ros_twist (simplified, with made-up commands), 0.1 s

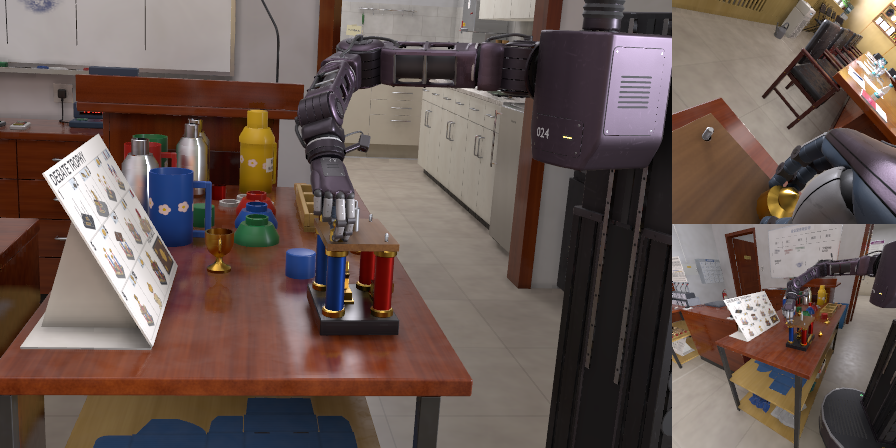R 490 -64 928, 1 -1 -100, 17 99 -1, 18, tips 12 24 104, 20 55 105, 5 55 105, -8 34 52, -17 33 47. Base. Camera 1051 1065 1245, -43 -87 -23, -90 43 5

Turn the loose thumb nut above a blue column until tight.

twist: {linear: {x: 0.000, y: 0.000, z: 0.000}, angular: {x: -0.04, y: 0.03, z: -1.32}}
gripper: {position: 0.003}
thumb: {thumb_x: 0.000, thumb_y: 0.019, thumb_z: -0.011}
index: {index_x: 0.000, index_y: -0.010, index_z: -0.001}
middle: {middle_x: -0.004, middle_y: -0.012, middle_z: -0.010}
ring: {ring_x: 0.000, ring_y: 0.000, ring_z: 0.000}
little: {little_x: -0.005, little_y: 0.000, little_z: -0.012}
cmd_vel: {linear: {x: 0.000, y: 0.000}, angular: {z: 0.00}}
